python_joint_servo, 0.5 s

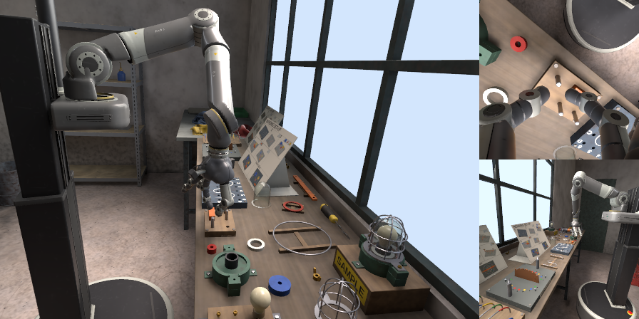R joints -8 66 -53 121 -82 -59 -16, 394 -254 99, -2 7 -100, -36 93 7, 22, tips 0 -26 175, 30 124 157, 0 19 177, -30 124 157. Torso joints 918. Base. Camera 149 -1012 531, 37 87 -32, 93 -37 6
arm.servo_j([-0.139, 1.148, -0.923, 2.108, -1.436, -1.032, -0.279])
arm.gripper.move(0.022)
arm.move_thumb(0.000, -0.026, 0.175)
arm.move_index(0.030, 0.124, 0.157)
arm.move_middle(0.000, 0.019, 0.177)
arm.move_ring(-0.030, 0.124, 0.157)
torso.move(0.918)
base.move(0.000, 0.000, 0.000)

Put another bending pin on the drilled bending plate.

arm.servo_j([-0.132, 1.165, -0.910, 2.099, -1.426, -1.024, -0.283])
arm.move_thumb(0.000, -0.024, 0.176)
arm.move_index(0.030, 0.125, 0.157)
arm.move_middle(0.000, 0.021, 0.178)
